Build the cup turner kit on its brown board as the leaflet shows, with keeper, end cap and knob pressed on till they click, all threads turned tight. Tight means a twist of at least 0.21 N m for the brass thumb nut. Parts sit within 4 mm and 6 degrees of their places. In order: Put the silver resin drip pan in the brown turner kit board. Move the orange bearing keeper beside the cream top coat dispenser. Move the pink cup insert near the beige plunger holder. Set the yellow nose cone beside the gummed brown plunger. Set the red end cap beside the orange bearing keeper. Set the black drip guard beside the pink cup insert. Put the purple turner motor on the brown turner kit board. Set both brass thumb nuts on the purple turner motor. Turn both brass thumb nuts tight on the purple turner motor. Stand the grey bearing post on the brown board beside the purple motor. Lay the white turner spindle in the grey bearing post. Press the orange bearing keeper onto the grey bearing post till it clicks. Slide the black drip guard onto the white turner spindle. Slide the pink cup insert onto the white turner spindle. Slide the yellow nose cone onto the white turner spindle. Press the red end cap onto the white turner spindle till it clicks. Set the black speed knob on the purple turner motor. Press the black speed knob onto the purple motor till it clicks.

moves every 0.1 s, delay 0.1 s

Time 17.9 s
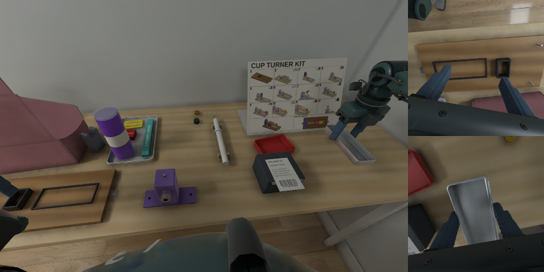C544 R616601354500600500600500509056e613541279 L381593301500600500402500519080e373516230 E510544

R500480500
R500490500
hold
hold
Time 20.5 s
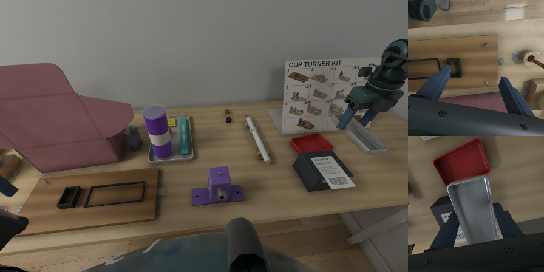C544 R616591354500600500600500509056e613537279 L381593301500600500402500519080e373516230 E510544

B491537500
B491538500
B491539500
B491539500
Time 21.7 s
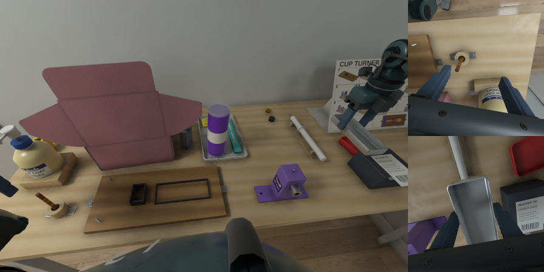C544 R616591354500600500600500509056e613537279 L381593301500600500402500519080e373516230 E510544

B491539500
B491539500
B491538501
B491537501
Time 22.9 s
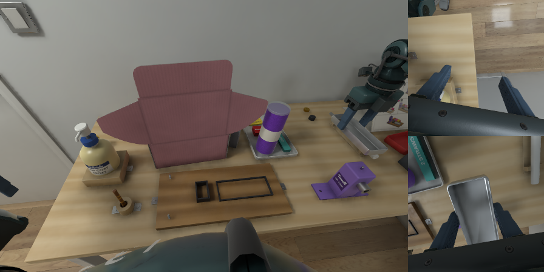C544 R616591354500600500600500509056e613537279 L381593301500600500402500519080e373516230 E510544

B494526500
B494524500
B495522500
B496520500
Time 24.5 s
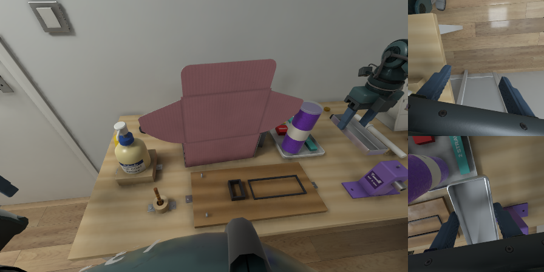C544 R616591354500600500600500509056e613537279 L381593301500600500402500519080e373516230 E510544

R499501471500484500500
R493504462500476501500
R482508461499470501500
R468512467499467500500
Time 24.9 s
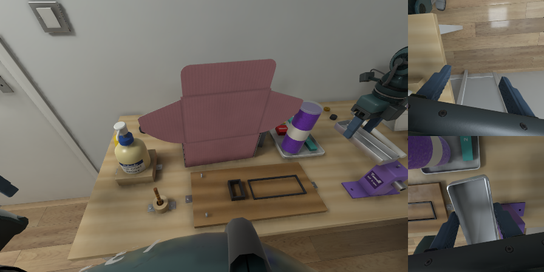C544 R614592345501600501595499531056e621537269 L381593301500600500402500519080e373516230 E510544

R457516475499467501500
R448519481499467501500
R443521485499467501500
R440521488500467500500
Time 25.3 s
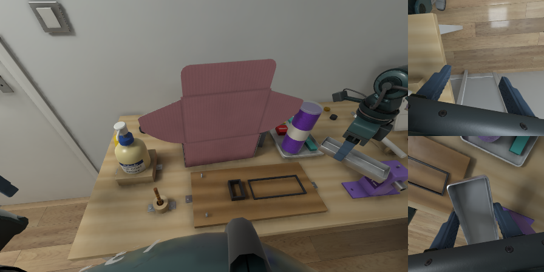C544 R597599333501600500570499572056e625540263 L381593301500600500402500519080e373516230 E510544

R441522488500467500500e487505520
R442521488500467501500
R443521487499468501500
R448522488499471500500
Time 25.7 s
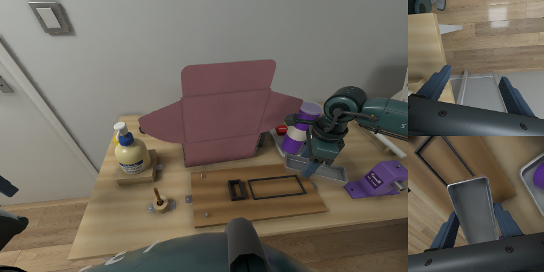C544 R572608328501600501526499597056e620543271 L381593301500600500402500519080e373516230 E510544

R455523491500475500500
R472523494500484501500
R489521497500494501500
R498512500500499500500
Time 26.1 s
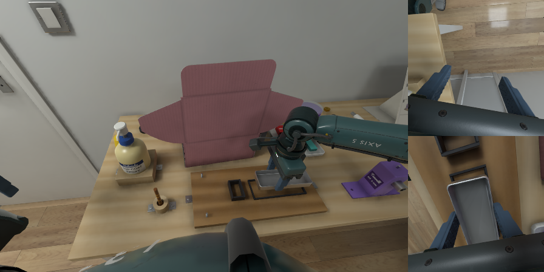C544 R553618323501600500490500599056e612548279 L381593301500600500402500519080e373516230 E510544

R500504500500500500500
hold
hold
R501505501501500499500
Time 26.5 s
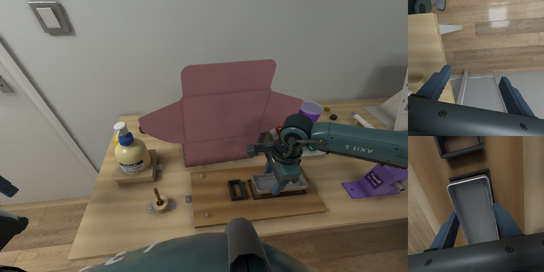C544 R552622323500600500489500599056e611550280 L381593301500600500402500519080e373516230 E510544

R502511501502500498500
R502512501
R501510500
R500508500
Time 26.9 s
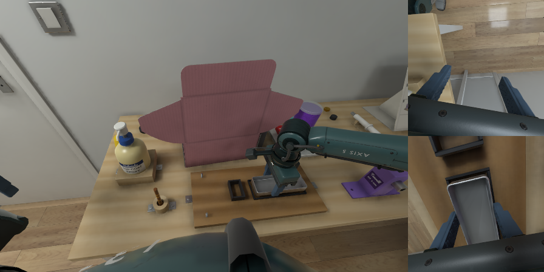C544 R553626324502600502489498599056e611552280 L381593301500600500402500519080e373516230 E510544

R499507500
R500505500
hold
hold
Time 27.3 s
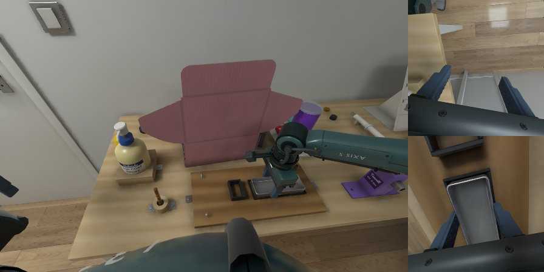C544 R553627324502600502489498599056e610552280 L381593301500600500402500519080e373516230 E510544

R500502500500500500490
R500501500500500500516
R500500500
hold
hold
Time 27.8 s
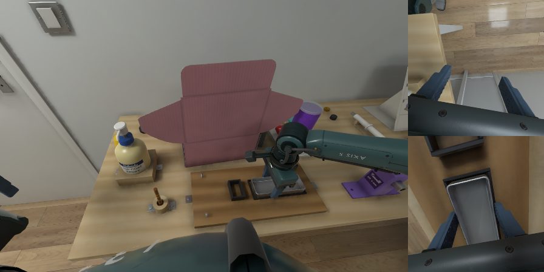C544 R553627324502600502489498599065e610552280 L381593301500600500402500519080e373516230 E510544

hold
hold
R504487500500502500500 L504497515502505499500
R510475500500505500500 L508494532504512498500
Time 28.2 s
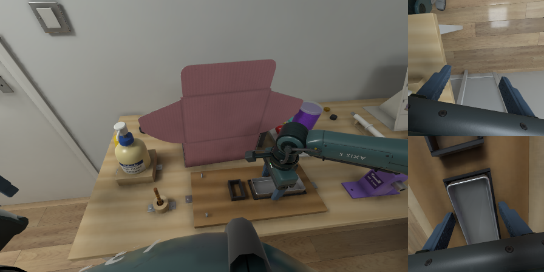C544 R553625324502600502490498599072e611551280 L382592303501600501402500522080e372517231 E510544

R528474501500515500500 L513490547506517497500
R546478500499525500511e525485474 L516488557508521496500
R556480500499529501500e527485468 L518487562509523496500
R558480500500530500500 L518487564508523496500
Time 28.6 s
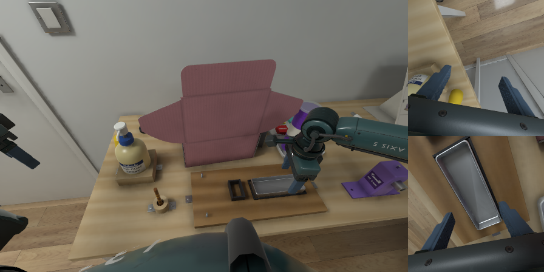C544 R571615324501600501521499598083e621545270 L388588326508599511413502550080e368528248 E510544

R557480501500530500500 L518487563508523495500
R557481502500530500500 L518487562508523494500
R557481501500530500500 L519486562507523493500
R557480501500530500500 L519486562506523493500
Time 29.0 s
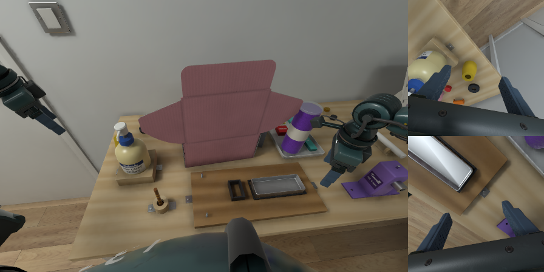C544 R593608324501600500558499582083e627543260 L395582350520597516432502574080e370540265 E510544

R557480501500530500500 L517488557506521494500
R558481500500530500500 L515489551506519495500
R558480501500530500500 L512491539505514496500
R556482501500530500500 L508493526503510497500
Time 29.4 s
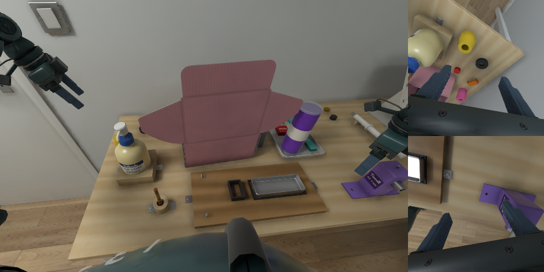C544 R618599324500600500588500548083e631541251 L403577373534593515458501591080e383550292 E510544

R552487501500528499500 L503497514
R544495501500523499500
R527507500500514499500e499499502 Le499500500
R510515500
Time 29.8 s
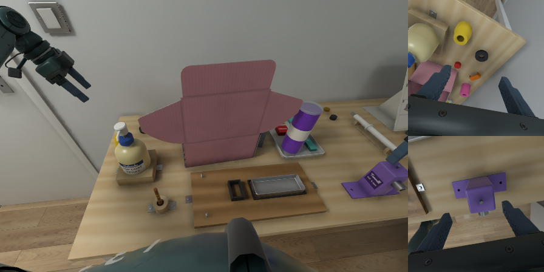C544 R638595325499600500599500511083e631540249 L404576378537592514464500593080e390549300 E510544

R502512501
R500505500500500500500
hold
hold
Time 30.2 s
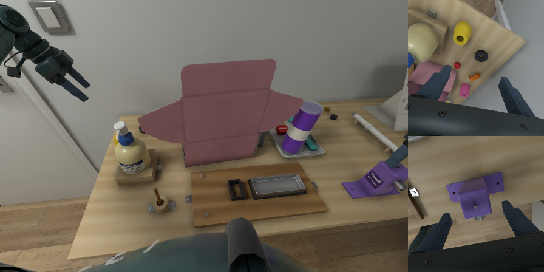C544 R640598325500600500600500509083e631539250 L404575378537592514464500593080e389549299 E510544

R489495494 L507496487500503501504
R476489488 L516491472500506501500e482501479
R464482480 L524487457500509502500e477499472
R456479475 L529485448499511502500e477495470
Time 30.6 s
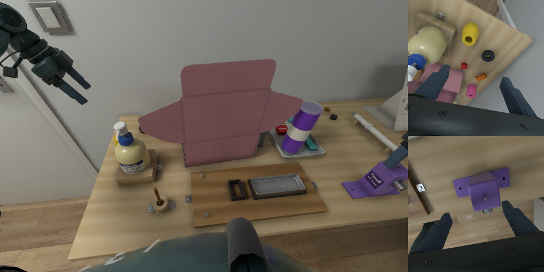C544 R633595321500600500600500509083e632539247 L408573370536592513469499595084e386549295 E510544

R452478474 L532484444499513502500e479493469
R451477474 L533483443499513502500
R454479475 L533483443499512503500
R460482478 L532483443499512503500
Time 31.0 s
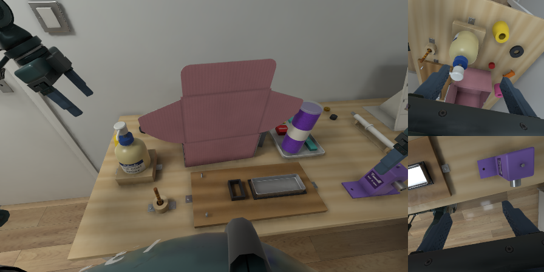C544 R613586310501600501600499510083e634537238 L422566347533594506486499599084e377546282 E510544

R470486483 L530484446499512502500
R479490489 L527485452498511501500
R489495494 L522488463499508501500
L515492475499506501500
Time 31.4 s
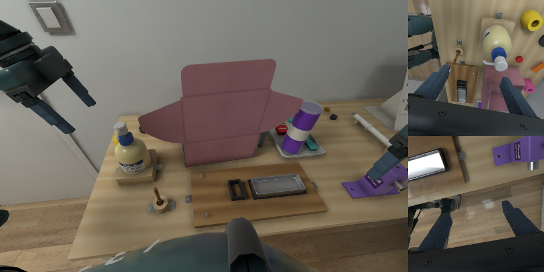C544 R601580303500600500600500509083e634536236 L434560325530595500502499600084e373543276 E510544

L508496487
hold
hold
hold
B499501499
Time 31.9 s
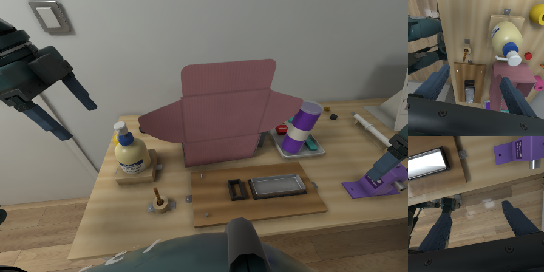C544 R601580303500600500600500509083e634536236 L437559320529596498506500600084e373542276 E510544

L500500500 B496503494
B492506488
B488509481
B483512475
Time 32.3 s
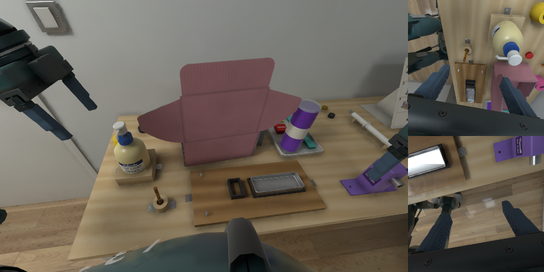C544 R601580303500600500600500509083e634536236 L437559320529596498506500600084e373542275 E510544

B479516469
B476519463
B472522456
B469525451
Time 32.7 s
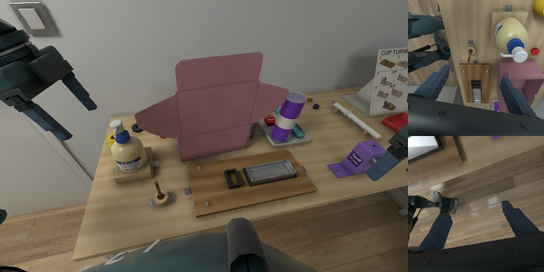C544 R601580303500600500600500509083e633536232 L437559320529596498506500600084e373542276 E510544

B465528447
B462530442
B460533437
B458535433
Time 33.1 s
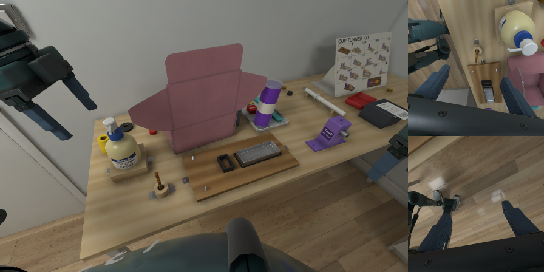C544 R601580303500600500600500509083e634536236 L437559320529596498506500600084e373542276 E510544

B456537430
B454538427
B452540424
B450541421
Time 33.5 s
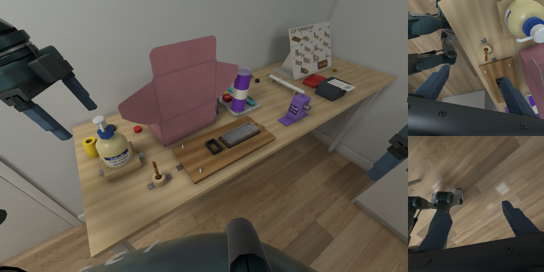C544 R601580303500600500600500509083e632536230 L437559320529596498506500600084e372542277 E510544

B449542420
B449543419
B449544418
R499500501 B448544417
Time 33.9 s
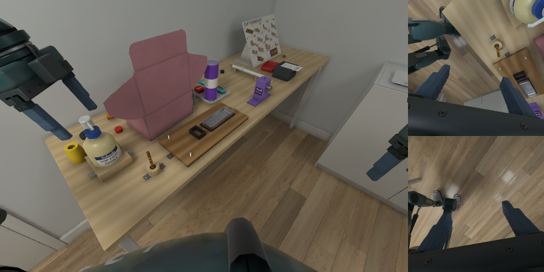C544 R601580303500600500600500509083e634536236 L437558320529596498506500600084e373542276 E510544

B448544418
B450543420
B450542421
B451541422
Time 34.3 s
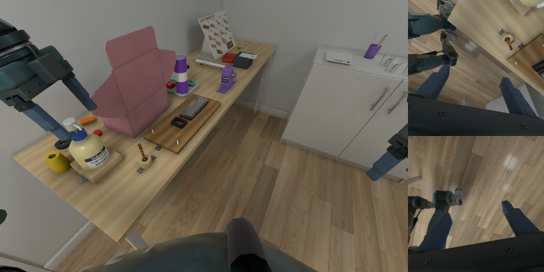C544 R600580303500600500600500509083e634536237 L437558320529596498506500600084e373542276 E510544

B452540424
B455538428
B456536431
B459533435
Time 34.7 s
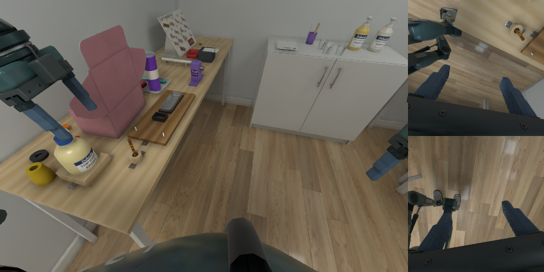C544 R600580303500600500600500509083e632536231 L437559320529596498506500600084e373542277 E510544

B461532439
B464529443
B467527448
B470523454
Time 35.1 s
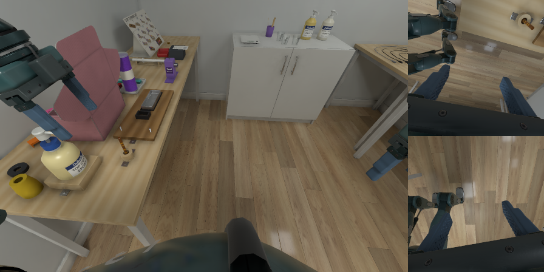C544 R600580303500600500600500509083e634536237 L437559320529596498506500600084e373542276 E510544

B473520460
B477517465
B481515471
B485512477
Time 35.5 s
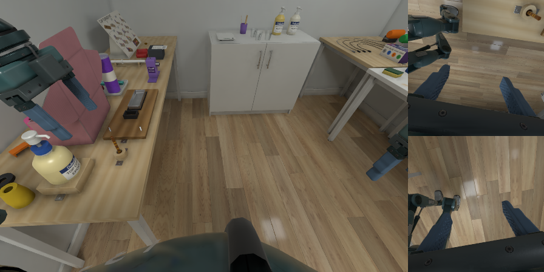C544 R600580303500600500600500509083e634536237 L437559320529596498506500600084e373542276 E510544

B490508484
B494504490
hold
hold
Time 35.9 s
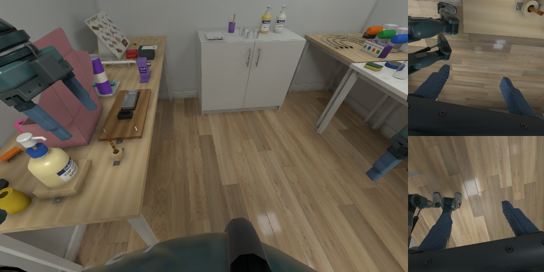C544 R601580303500600500600500509083e634536237 L437559320529596498506500600084e373542276 E510544

hold
hold
hold
hold
B499503500
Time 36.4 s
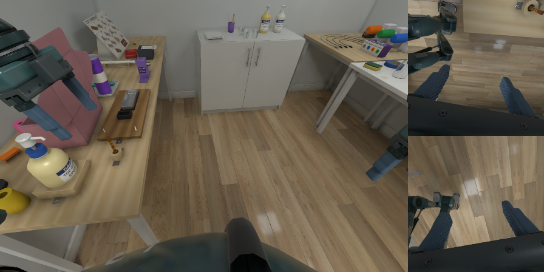C544 R600580303500600500600500509083e634536237 L437559320529596498506500600084e373542276 E510544

B499509500
B498515499
B496520499
B495525498
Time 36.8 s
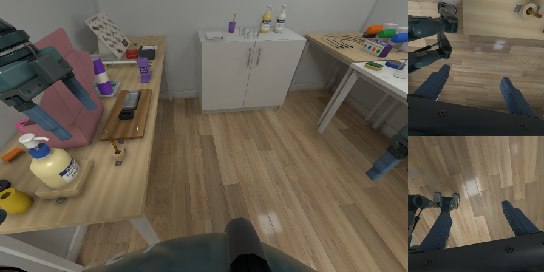C544 R600580303500600500600500510083e634536237 L437559320529596498506500600084e373542276 E510544

B495529498
B494532498
B494534499
B494536498
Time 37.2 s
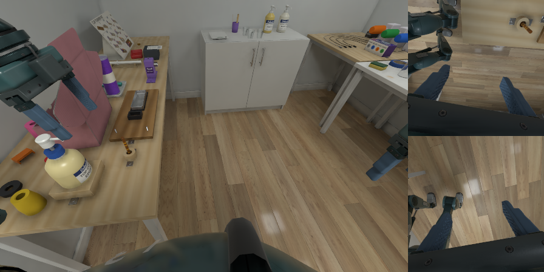C544 R600580303500600500600500509083e634536236 L437559320529596498506500600084e373542275 E510544

B494536498
B494535498
B494533498
B494531498
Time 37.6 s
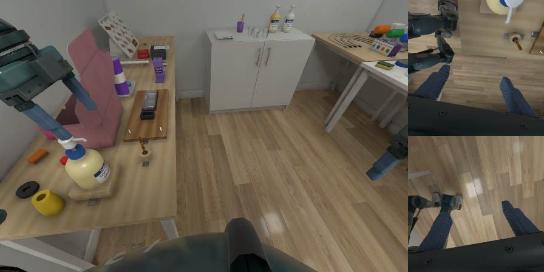C544 R601580303500600500600500509083e634536236 L437559320530596498506500600084e374542276 E510544

B495527499
B496523499
B497518499
B497513499
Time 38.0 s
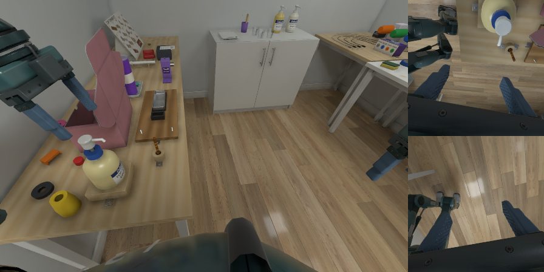C544 R601580303500600500600500509083e634536237 L437559320530596498506500600084e374542276 E510544

B498507500
hold
hold
hold
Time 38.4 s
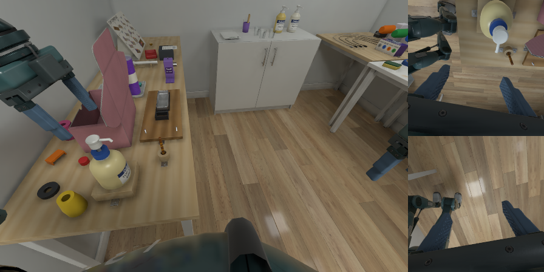C544 R601580303500600500600500509083e634536237 L437559320530596498506500600084e374542276 E510544

hold
hold
E507500
E529502
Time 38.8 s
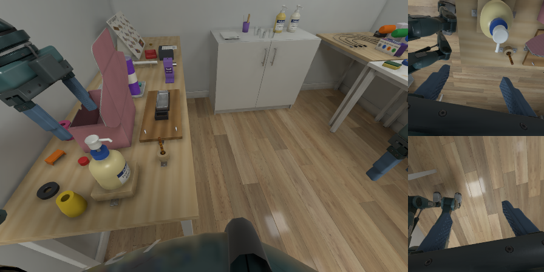C544 R600580303500600500600500509083e634536237 L437559320529596498506500600084e373542276 E510544

E559504
E583505
E588505
E569504
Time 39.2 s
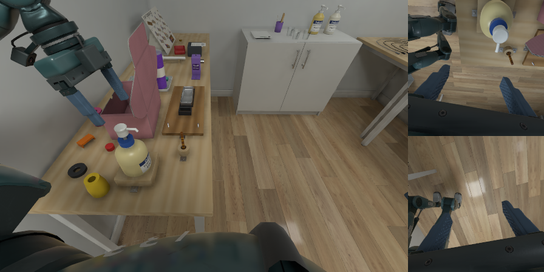C545 R615580277500600500599500485083e632536204 L461558333528596491531500595084e388542306 E525545

hold
hold
hold
hold
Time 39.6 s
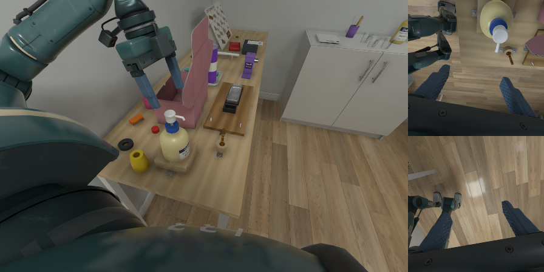C546 R622580255500600500594500467083e624535180 L481558339526596486548500588084e404542325 E535546

hold
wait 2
L495503513500495501472
L489507528500490502500
L483510542500485504500
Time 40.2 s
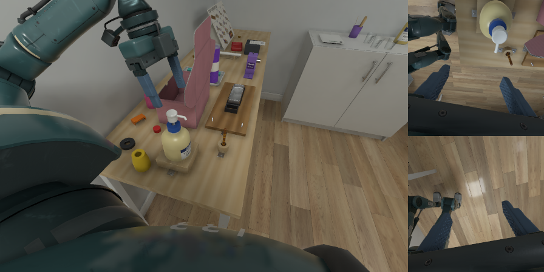C546 R622580254500600500594500466083e624535180 L479559343526596487543501590076e404542325 E535546

L479512552501481505500
L478514556501479505500
L477515557501479505500
L476515557501478505500
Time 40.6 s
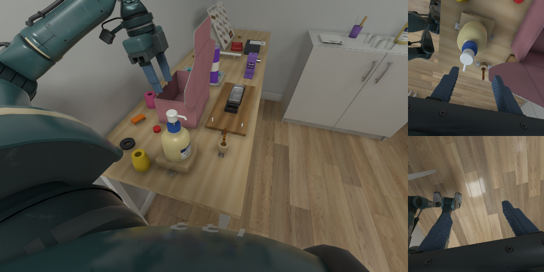C546 R622580254500600500594500466083e624535180 L472563361523597493521502598056e405543326 E535546

L475516556502478506500
L472521552501477506500
L468526547500476506500
L463532539500476506500
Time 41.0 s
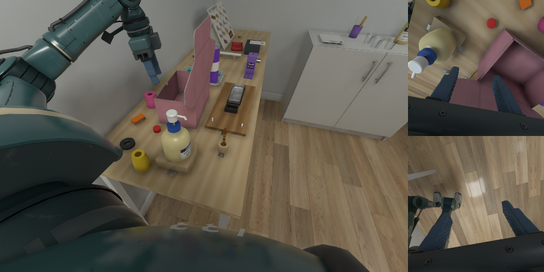C546 R622580254500600500594500466083e624535180 L459572388515599500483502599056e411546331 E535546

L461537531500477505500
L460541523499478505500
L459544518499478505500
L459545514499478505500
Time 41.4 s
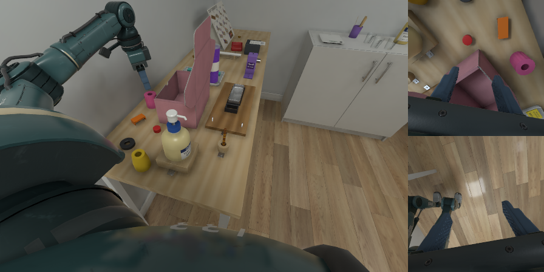C546 R622580254500600500594500466083e624535180 L445586399508600502455502589056e412549331 E535546

L459544512498479505500
L465543510498482504500e506507503
L474541508499487503500
L486532505500492502500
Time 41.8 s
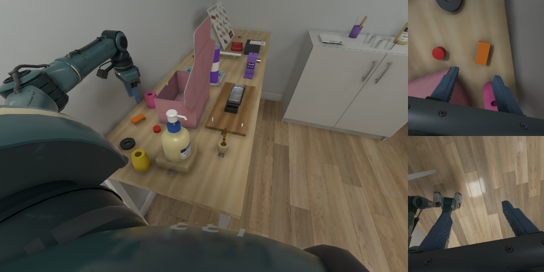C546 R622580254500600500594500466083e624535179 L428606404502600500430501571056e413552331 E535546

L495524502
L499513500
hold
hold
